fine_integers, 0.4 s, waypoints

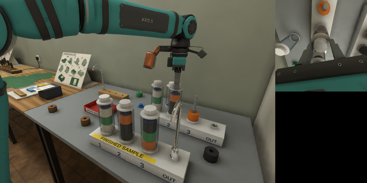R 664 -332 204, 0 0 -100, -98 -20 -1, 47. Camera 83 -430 396, 83 41 -37, 44 -90 -1
66379,-33202,20370,-24270,19886,-50,4728

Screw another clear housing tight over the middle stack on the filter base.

66399,-33204,20306,-29223,11402,18,728
